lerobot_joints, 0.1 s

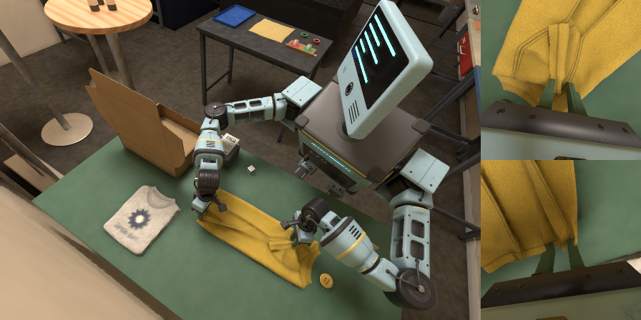R joints 109 41 -82 91 74 -81 -57, 601 -220 23, 19 6 -98, 94 29 20, 25. L joints 113 31 -90 126 72 -95 48, 411 102 33, 18 7 -98, -71 -68 -18, 24. Torso joints 352. Base. Camera 805 78 900, -47 -36 -81, -72 69 10
{"right_j1.pos": 108.7, "right_j2.pos": 40.9, "right_j3.pos": -81.7, "right_j4.pos": 91.3, "right_j5.pos": 74.3, "right_j6.pos": -80.7, "right_j7.pos": -56.8, "right_grip.pos": 22, "left_j1.pos": 112.7, "left_j2.pos": 30.7, "left_j3.pos": -90.4, "left_j4.pos": 125.7, "left_j5.pos": 71.8, "left_j6.pos": -95.3, "left_j7.pos": 47.8, "left_grip.pos": 21, "t1.pos": 351.9, "forward.pos": 0.0, "left.pos": 0.0, "turn_left.pos": 0.0}

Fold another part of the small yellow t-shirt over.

{"right_j1.pos": 109.3, "right_j2.pos": 39.5, "right_j3.pos": -82.0, "right_j4.pos": 89.0, "right_j5.pos": 76.8, "right_j6.pos": -84.2, "right_j7.pos": -57.8, "right_grip.pos": 25, "left_j1.pos": 111.9, "left_j2.pos": 31.1, "left_j3.pos": -88.8, "left_j4.pos": 124.2, "left_j5.pos": 75.6, "left_j6.pos": -94.1, "left_j7.pos": 46.0, "left_grip.pos": 25, "t1.pos": 351.9, "forward.pos": 0.0, "left.pos": 0.0, "turn_left.pos": 0.0}
